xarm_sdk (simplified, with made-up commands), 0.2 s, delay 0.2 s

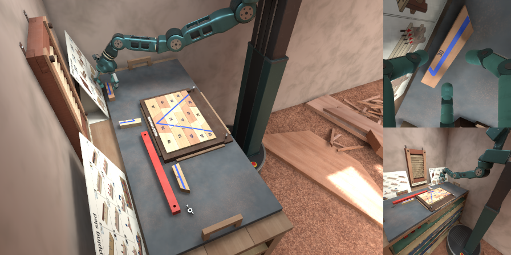R 734 -151 83, 10 -3 -100, -100 1 -10, 58, tips 0 -37 153, 32 18 153, -32 19 153. Base. Camera 752 1002 872, -27 -64 -72, -92 38 1
arm.set_servo_cartesian([733.9, -151.5, 83.2, -174.5, -1.5, -90.7])
arm.set_gripper_position(332)
arm.move_thumb(0.0, -37.4, 152.5)
arm.move_index(31.9, 18.4, 152.8)
arm.move_middle(-32.2, 18.6, 152.8)
base.move(0.0, 0.0, 0.0)

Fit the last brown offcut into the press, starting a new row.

arm.set_servo_cartesian([734.9, -151.3, 58.6, -174.6, -1.5, -90.7])
arm.set_gripper_position(330)
arm.move_thumb(0.0, -37.3, 152.2)
arm.move_index(31.9, 18.4, 152.9)
arm.move_middle(-31.9, 18.1, 152.2)
